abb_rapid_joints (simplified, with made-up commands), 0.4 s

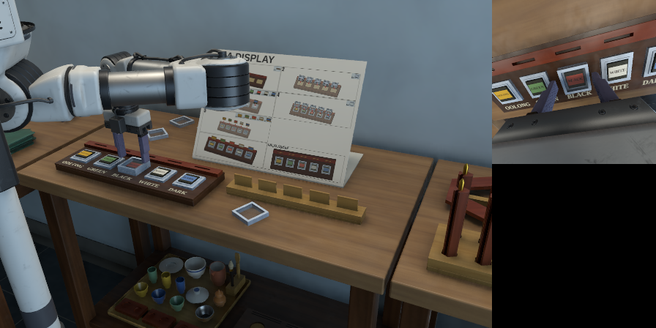R joints 50 89 -99 137 83 -85 79, 551 101 861, 0 0 -100, 14 -99 0, 66. Torso joints 652. Base. Camera -128 -781 1377, 70 54 -46, 59 -80 -4
MoveAbsJ [50.3,88.6,-98.6,136.9,82.6,-85.1,78.9], v10, fine, tool0;
g_MoveTo 65.8;
Set_torso [652.1];
Set_base [0.0,0.0,0.0];

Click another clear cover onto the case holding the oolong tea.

MoveAbsJ [41.1,89.5,-94.9,121.0,86.9,-86.0,77.0], v300, fine, tool0;
Set_base [-0.1,0.1,0.0];
